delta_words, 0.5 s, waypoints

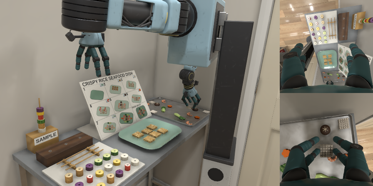R 353 496 1384, 30 91 29, 70 0 -72, 33, tips 19 -25 131, 19 24 131, -19 26 131, -19 -25 131. L -161 170 797, 0 100 0, -70 0 71, 112, tips 19 66 131, 19 -66 131, -19 -66 131, -19 66 131. Base. Camera 560, 1 30 95, 100 -4 0

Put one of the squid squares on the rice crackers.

R left 80 near 90 cw 52t500500501i500500500m500496499r500504499 L right 0 tipaway 0 B501500500
